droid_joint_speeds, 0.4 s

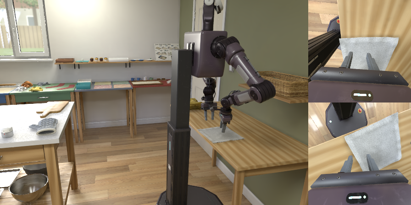R joints 21 50 -89 120 -32 -52 -45, 173 -69 96, 4 23 -97, 25 94 23, 42. L joints 38 55 -105 123 -36 -50 41, 176 134 96, 3 -13 -99, 100 -1 3, 42. Torso joints 931. Base. Camera -589 -1359 676, 21 94 -27, 98 -22 0

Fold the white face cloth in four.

[-0.17, -0.09, 0.28, -0.08, -0.20, -0.07, 0.73, 0.62, 0.02, -0.03, 0.05, -0.07, -0.07, 0.08, 0.03, 0.62, 0.000, 0.000, 0.000, 0.000]
